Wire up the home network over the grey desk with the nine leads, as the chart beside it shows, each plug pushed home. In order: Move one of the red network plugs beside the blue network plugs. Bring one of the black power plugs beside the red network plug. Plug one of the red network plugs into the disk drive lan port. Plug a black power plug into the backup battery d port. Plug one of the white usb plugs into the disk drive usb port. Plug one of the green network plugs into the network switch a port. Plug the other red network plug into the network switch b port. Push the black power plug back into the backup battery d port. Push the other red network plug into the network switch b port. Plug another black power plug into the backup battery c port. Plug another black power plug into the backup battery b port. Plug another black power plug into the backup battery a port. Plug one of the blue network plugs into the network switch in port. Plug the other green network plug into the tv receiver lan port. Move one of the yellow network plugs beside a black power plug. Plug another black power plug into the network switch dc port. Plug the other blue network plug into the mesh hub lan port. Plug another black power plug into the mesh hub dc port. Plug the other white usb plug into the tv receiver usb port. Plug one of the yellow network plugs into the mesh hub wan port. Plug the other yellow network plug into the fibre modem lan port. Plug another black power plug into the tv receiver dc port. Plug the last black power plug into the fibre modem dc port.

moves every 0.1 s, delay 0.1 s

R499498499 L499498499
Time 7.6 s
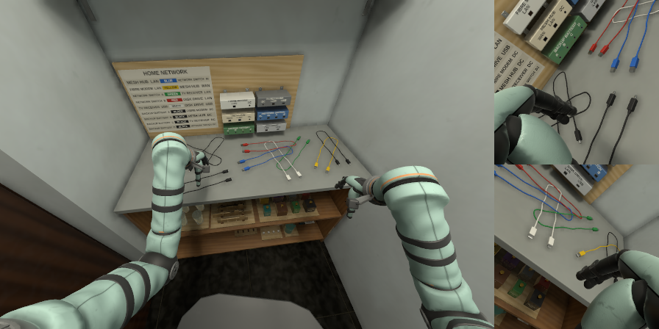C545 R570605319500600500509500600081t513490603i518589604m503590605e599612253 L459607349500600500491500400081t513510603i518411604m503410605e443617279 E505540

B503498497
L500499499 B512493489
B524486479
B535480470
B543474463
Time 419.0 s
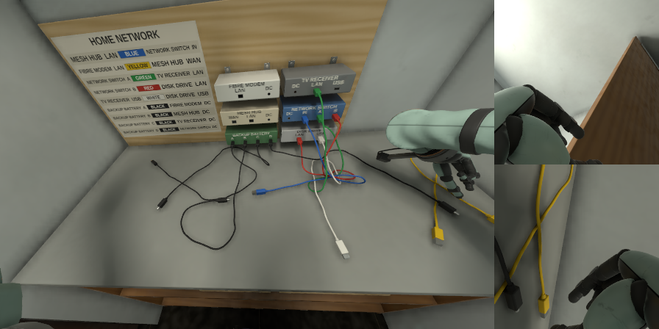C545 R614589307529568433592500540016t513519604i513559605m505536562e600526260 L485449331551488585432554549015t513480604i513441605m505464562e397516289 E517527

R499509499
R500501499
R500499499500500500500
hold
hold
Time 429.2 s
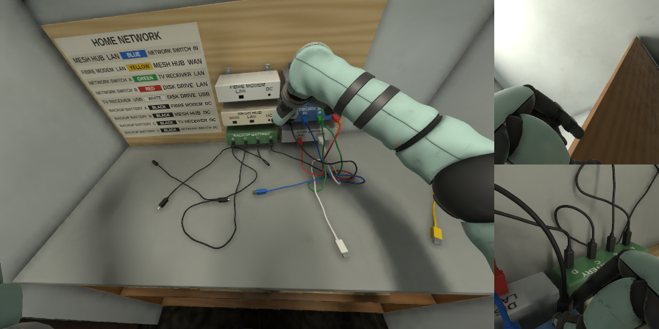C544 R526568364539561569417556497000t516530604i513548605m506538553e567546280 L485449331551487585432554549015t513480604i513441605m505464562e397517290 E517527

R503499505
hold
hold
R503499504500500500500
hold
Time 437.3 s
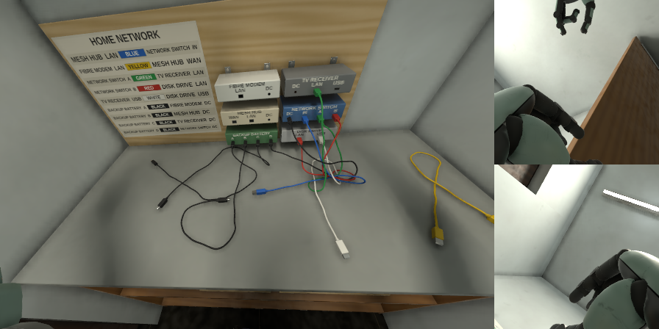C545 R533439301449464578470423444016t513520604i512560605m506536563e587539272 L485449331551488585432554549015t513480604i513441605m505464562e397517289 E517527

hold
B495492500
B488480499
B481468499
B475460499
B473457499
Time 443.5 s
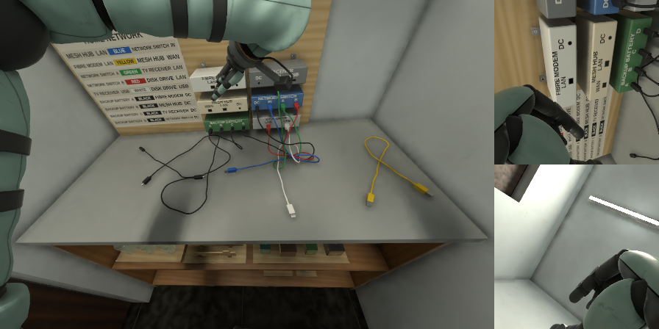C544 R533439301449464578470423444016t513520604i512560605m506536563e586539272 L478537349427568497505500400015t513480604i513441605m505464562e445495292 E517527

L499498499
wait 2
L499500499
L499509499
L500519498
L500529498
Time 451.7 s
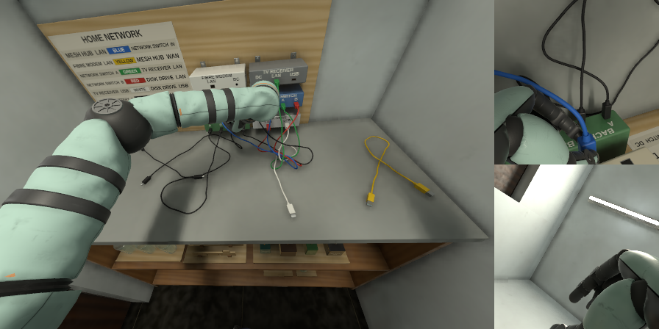C545 R533439301449463578470423444016t513520604i512560605m506536563e586539272 L473568377434500575500400500002t513471604i513451605m505463553e442533311 E517527

hold
hold
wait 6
L499498503499501501500
L499498507497502501500
L500498508497503501500
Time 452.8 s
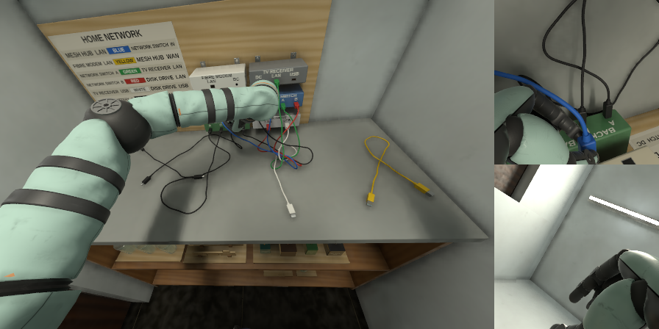C545 R533439301449464578470423444016t513520604i512560605m506536563e586539272 L473568378435501576500400501002t513471604i513451605m505463553e442534311 E517527

L500498508497503501500
L500498507
L500498505
L500498503
L500498502
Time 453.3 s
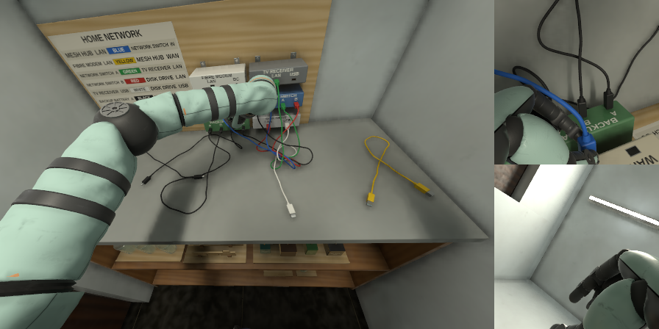C545 R533439301449464578470423444016t513520604i512560605m506536563e586539272 L473568383437503578501400505002t513471604i513451605m505463553e444535311 E517527

L500498502
L499498501
L499498501
L500498501
hold
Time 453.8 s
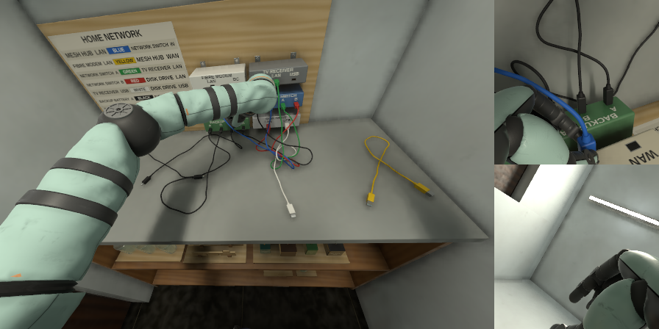C545 R533439301449464578470423444016t513520604i512560605m506536563e586539272 L474568385437503578501400505002t513471604i513451605m505463553e445536311 E517527

L499498500
hold
hold
L498499501t501489497i502512496
L498499502t502480492i504520491m500500501
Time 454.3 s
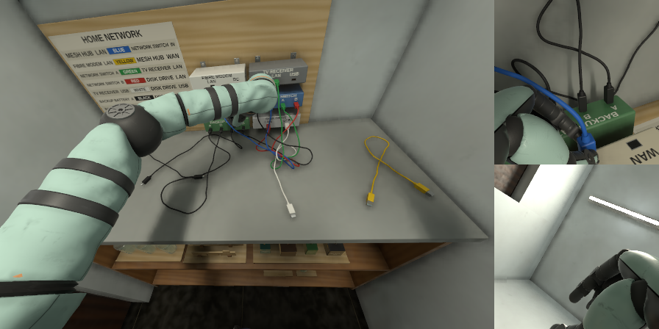C545 R533439301449463578470423444016t513520604i512560605m506536563e586539272 L474568385437503578501400505001t513471604i513451605m505463553e446536311 E517527

L498498502t503474487i506526486
L498498503t502474487
L498498504i505527486m500500499
L498497503
L498497503t502474487
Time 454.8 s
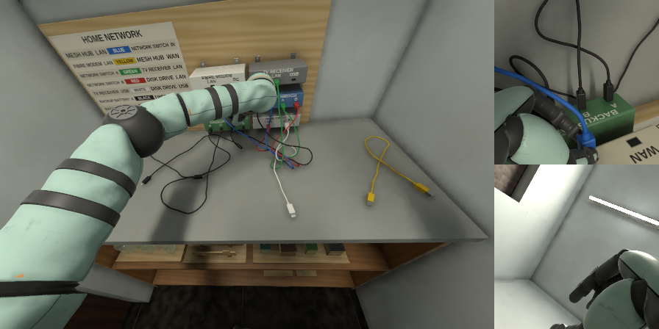C545 R533439301449463578470423444016t513520604i512560605m506536563e586539273 L474568387437503578501400505000t514469603i513451605m506463553e447537311 E517527

L498498504
Li505528485
hold
hold
L498498504t502473486i506530483
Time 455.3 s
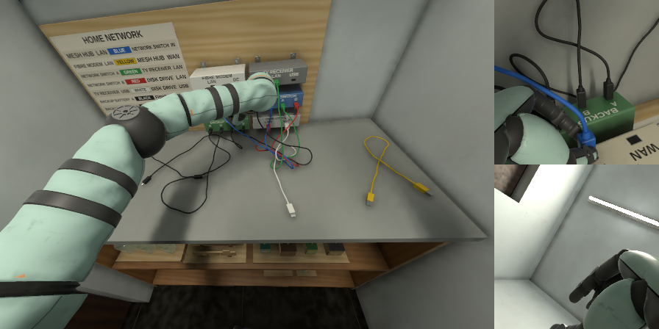C544 R533439301449463578470423444016t513520604i512560605m506536563e586539273 L474568388437503578501400505000t515468603i514450605m506463553e447537312 E517527

L498498505
L498498505
L498498504
L497498505
L497498505
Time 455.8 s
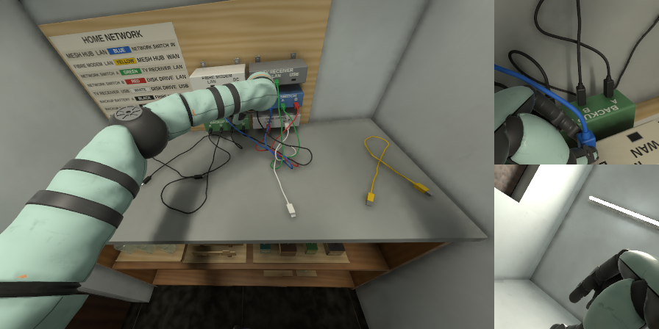C544 R533439301449463578470423444016t513520604i512560605m506536563e586539273 L474568389437503578501400505000t515468603i514450605m506463553e448537312 E517527

L497498505
hold
hold
L498498502
L498498499
L498498497
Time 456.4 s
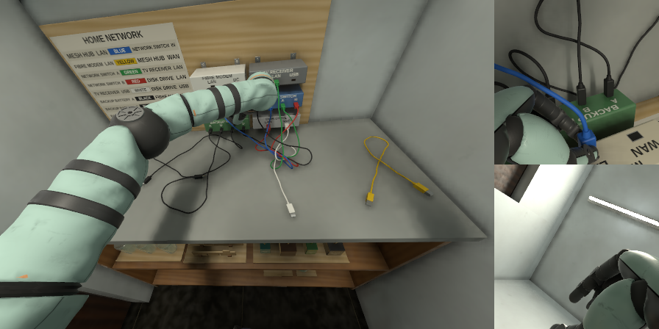C544 R533439301449463578470423444016t513520604i512560605m506536563e586539273 L474568389437503578501400505000t515468603i514450605m506463553e449538312 E517527

L499498496
hold
hold
hold
hold
L500497496
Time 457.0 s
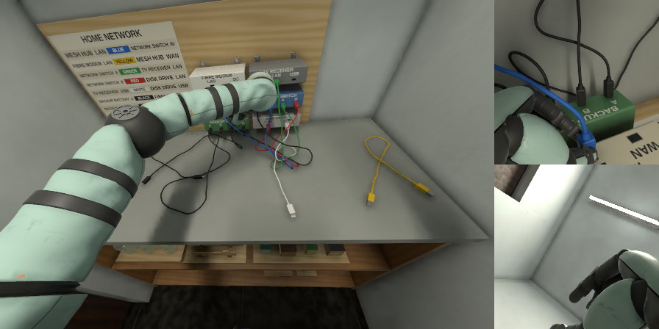C545 R533439301449464578470423444016t513520604i512560605m506536563e586539272 L474568388437503578501400505000t514468603i513450605m506463552e447537311 E517527

hold
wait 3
L500498496t502481491i504522489m500500502
Lt500498499i501505498m500501504
Lt499511501i499492500m500501508
Lt499512501i499490500m500500505
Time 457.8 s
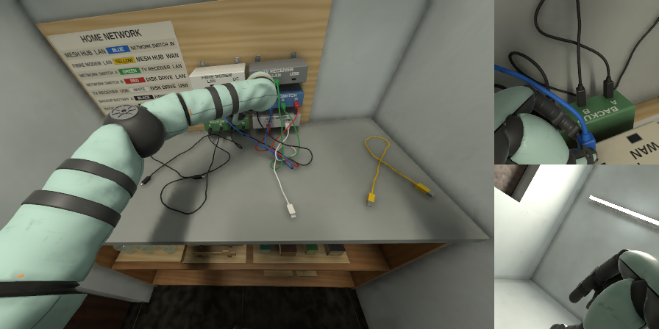C545 R533439301449464578470423444016t513520604i512560605m506536563e586539272 L474568387437503578501400505000t514469603i514450605m506463554e447536311 E517527

Lt499512501i499490500m500500503
Lt500506500i500495500m500500502
Lt500501500i500499500
L501498498i500501500m500500502
L506498494
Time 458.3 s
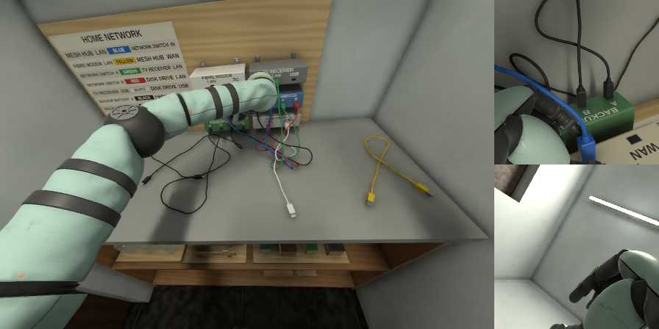C545 R533439301449464578470423444016t513520604i512560605m506536563e586539272 L474568387437503578501400505017t512481604i513439605m506464561e447537311 E517527

L512498489
L518498481
L521498475
L518498477
L512498482
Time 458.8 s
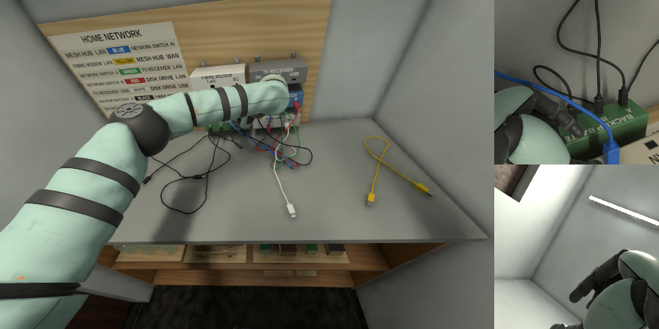C545 R533439301449463578470423444016t513520604i512560605m506536563e586539272 L482568380437503578501400505016t513480604i513440605m506464562e450536311 E517527

L506499490
hold
hold
hold
hold
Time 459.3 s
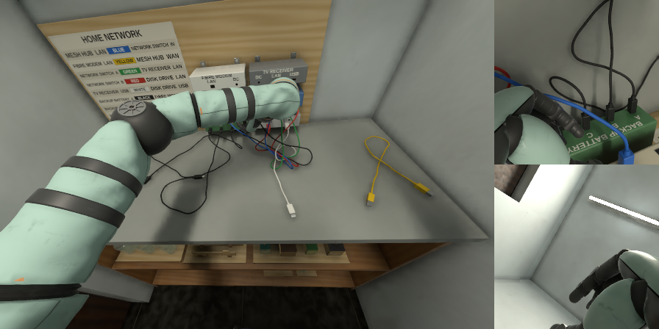C545 R533439301449464578470423444016t513520604i512560605m506536563e586539272 L485568376437503578501400505016t513480604i513440605m506464562e452535310 E517527

hold
L499498499
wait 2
L499489498
L499478497e502488497
L499466496
L499456495
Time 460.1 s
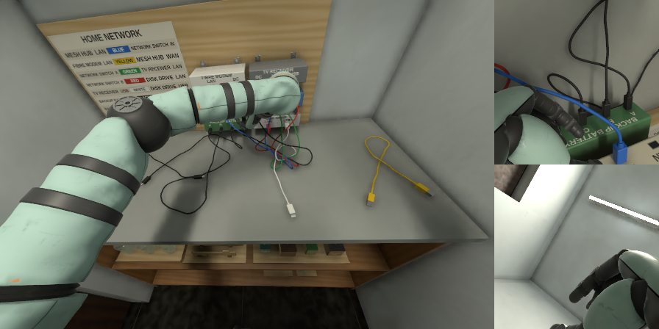C545 R533439301449464578470423444016t513520604i512560605m506536563e586539272 L485563375437503578501400505016t513480604i513440605m506464562e451532310 E517527

L500450494
L500450491
L499461480
L498476470
L498488472
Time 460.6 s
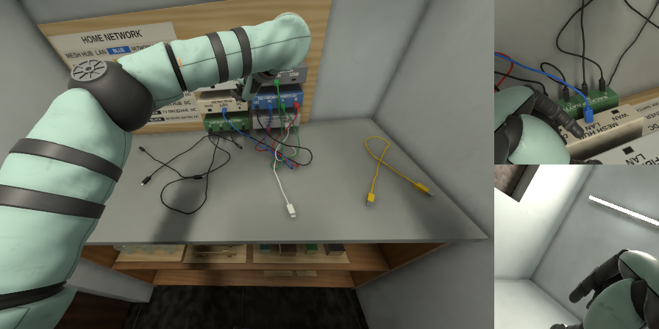C545 R533439301449463578470423444016t513520604i512560605m506536563e586539272 L485540370438503578501400505016t513480604i513440605m506464562e451519306 E517527

L498495480
L499499489
hold
hold
hold
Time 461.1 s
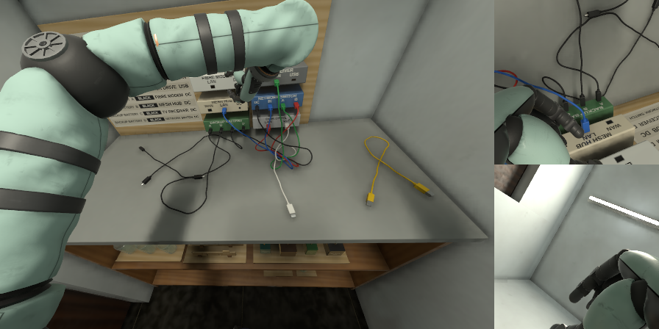C545 R533439301449464578470423444016t513520604i512560605m506536563e586539272 L485537362437503578501400505016t513480604i513440605m506464562e447513304 E517527

hold
R498494495e505495496 L499493497e504497498
R498486494501500500500e509485490 L499485497501500500500e504488495
R498480493e510478485 L499478496e505483493
R498476493e508474484 L499474495e506480492
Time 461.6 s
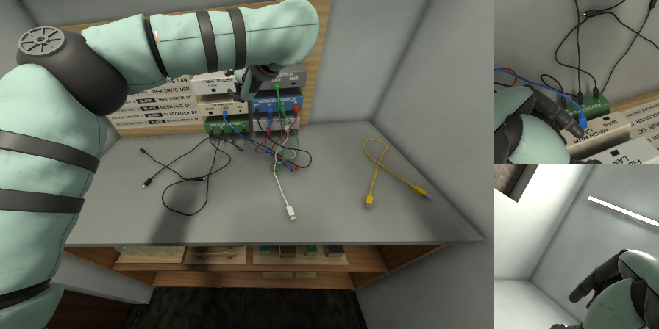C544 R533438302449463577470423443016t513520604i512560605m506536563e588539272 L485536363437502578501400504016t513480604i513440605m506464562e448513304 E517527

R498473495e504473486 L499472496e507481492
R498476498e499477490 L499476499e506484494
R499479500e496481493 L500480500e506486495
R499482501e494484495 L500482500e506487495
R499481500e491485497 L499481499e505487495
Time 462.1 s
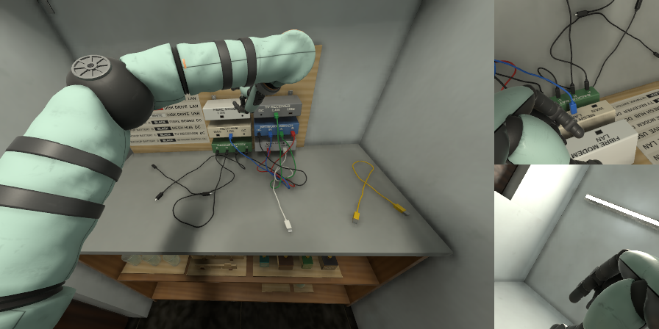C540 R536441309449463578470423443016t513520604i512560605m506536563e593540273 L489538372438502578501400504016t513480604i513440605m506464562e453517309 E517527

R499481498e489486498 L499481498e505488495
R499481497e489487498 L499481498e505488495
R499481499e488486498 L500480499e506488495
R499480500e486485499 L500480499e507488495
R499480501e486485499 L499481499e506488495
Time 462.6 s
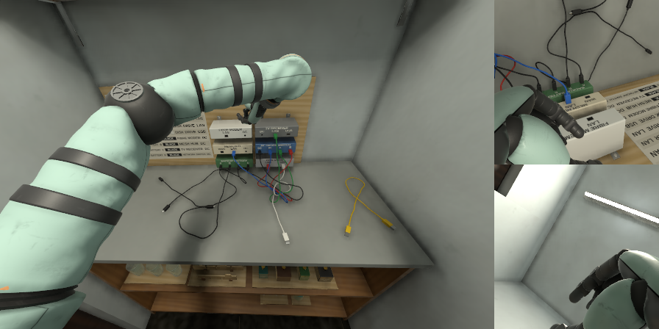C536 R539445317449463578470423444016t513520604i512560605m506536563e590545279 L491542380438502578501400504016t513480604i513440605m506464562e458522313 E517527

R499481501e487485499 L499482500e506490495
R499482501e488486499 L500482500e507491496
R500483501e488487499 L500484499e507493497
R500487501499500500500e488490499 L499488499500500500500e506495497
R500493501e490496499 L499494500e505500499
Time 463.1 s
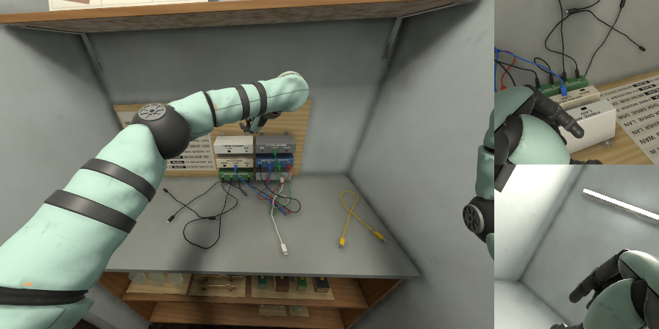C534 R541448325450463578470423444016t513520604i512560605m506536563e586549284 L494545387438503578501400504016t513480604i513440605m506464562e462528317 E517527

R500498500e493501501 L499499499e504504500
R500500500e498503501 L500500499
Re499501501
L500496498500500500500
L499497497
